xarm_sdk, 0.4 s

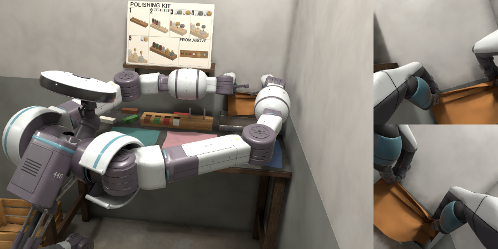R 1122 -333 962, 59 9 -80, 69 45 56, 0, tips 19 45 154, 26 64 155, 6 64 154. L 1050 -172 962, 61 6 -79, -68 -48 -55, 0, tips 21 -51 152, 29 -68 155, 6 -71 152. Base. Camera -566 -870 1582, 77 47 -43, 53 -85 3
right.set_servo_cartesian([1121.7, -332.9, 961.8, 144.9, 11.6, 115.1])
right.set_gripper_position(0)
right.move_thumb(19.5, 45.0, 154.3)
right.move_index(26.4, 64.0, 155.1)
right.move_middle(6.0, 64.0, 154.3)
left.set_servo_cartesian([1050.0, -171.7, 961.8, -145.0, -14.7, -64.7])
left.set_gripper_position(0)
left.move_thumb(20.8, -50.7, 151.9)
left.move_index(29.5, -67.6, 154.9)
left.move_middle(6.4, -71.4, 152.0)
base.move(0.0, 0.0, 0.0)

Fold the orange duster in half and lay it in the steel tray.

right.set_servo_cartesian([1121.5, -332.8, 960.0, 144.9, 11.6, 115.1])
right.move_thumb(23.6, 71.5, 145.3)
right.move_index(28.4, 45.7, 148.4)
right.move_middle(6.5, 57.1, 150.9)
left.set_servo_cartesian([1049.9, -171.6, 959.0, -145.0, -14.7, -64.7])
left.set_gripper_position(1)
left.move_thumb(23.6, -68.1, 145.0)
left.move_index(29.1, -53.0, 148.7)
left.move_middle(6.5, -70.2, 151.6)
base.move(-0.1, 0.0, 0.0)
